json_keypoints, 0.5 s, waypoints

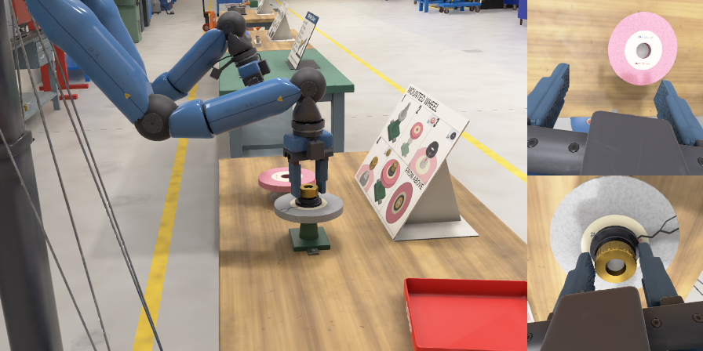R 605 -256 124, -1 0 -100, -95 -31 1, 49. L 540 92 230, 36 -10 -93, -12 -99 6, 94. Base. Camera 455 -1525 597, 4 94 -33, 100 -6 -3
{"right": {"points": [606.3, -255.5, 244.2, 638.3, -244.9, 123.9, 572.5, -266.6, 124.4]}, "left": {"points": [496.0, 103.7, 341.1, 532.9, 35.6, 233.2, 546.3, 148.6, 226.7]}, "base": [0.0, 0.0, 0.000]}

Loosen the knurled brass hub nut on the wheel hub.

{"right": {"points": [606.7, -255.8, 244.8, 630.3, -279.8, 124.5, 581.2, -231.0, 125.1]}}
